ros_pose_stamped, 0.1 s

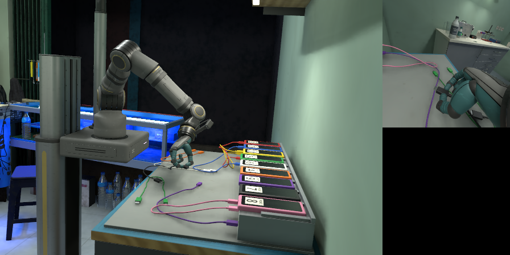R 428 -277 929, 36 -35 -87, -69 -72 0, 3, tips 15 27 90, 15 48 92, 6 37 54. Base. Camera 618 -1346 1250, -16 97 -17, 98 17 6
pose: {position: {x: 0.4282, y: -0.2770, z: 0.9289}, orientation: {x: 0.896, y: -0.362, z: 0.239, w: 0.097}}
gripper: {position: 0.0032}
thumb: {thumb_x: 0.0149, thumb_y: 0.0271, thumb_z: 0.0902}
index: {index_x: 0.0154, index_y: 0.0483, index_z: 0.0917}
middle: {middle_x: 0.0056, middle_y: 0.0375, middle_z: 0.0543}
base: {forward: 0.0000, left: 0.0000, turn_left: 0.000}

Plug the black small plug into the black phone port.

pose: {position: {x: 0.4649, y: -0.3320, z: 0.9283}, orientation: {x: 0.937, y: -0.232, z: 0.253, w: 0.064}}
gripper: {position: 0.0000}
thumb: {thumb_x: 0.0157, thumb_y: 0.0327, thumb_z: 0.0881}
index: {index_x: 0.0163, index_y: 0.0430, index_z: 0.0887}
middle: {middle_x: 0.0056, middle_y: 0.0382, middle_z: 0.0525}
base: {forward: 0.0002, left: 0.0000, turn_left: 0.000}
